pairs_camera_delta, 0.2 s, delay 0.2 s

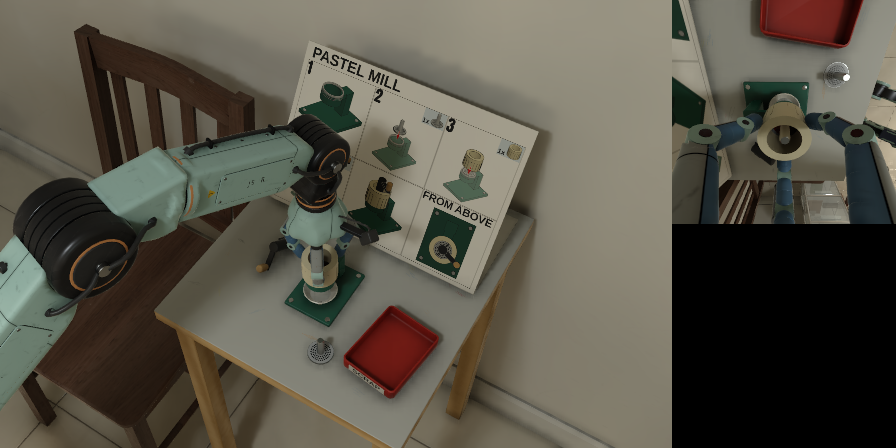R -27 56 1254, 1 62 78, -87 38 -30, 53, tips 0 -36 146, 31 17 147, -27 16 147. Base. Camera 1128, 0 -62 -79

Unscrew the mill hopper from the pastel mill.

position x=+1 y=+1 z=-2 rotation rx=+0.1 ry=+0.3 rz=+0.2 grip=+19 thumb thumb_x=+0 thumb_y=-7 thumb_z=+0 index index_x=+6 index_y=+3 index_z=+0 middle middle_x=-11 middle_y=+6 middle_z=+0
